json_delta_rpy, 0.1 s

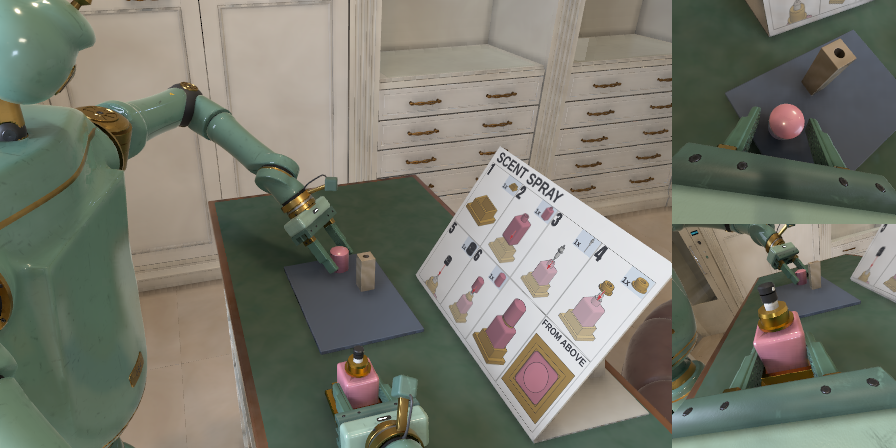R 492 -64 41, -25 94 -21, 97 26 0, 50. L 474 303 31, 58 -31 -75, -46 -89 1, 60. Base. Camera 448 -647 639, 2 87 -49, 100 -2 -1

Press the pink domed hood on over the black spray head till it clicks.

{"right": {"grip": 0.36}, "left": {"position": {"x": 0.5, "y": 0.0, "z": -0.8}, "grip": 0.18}}
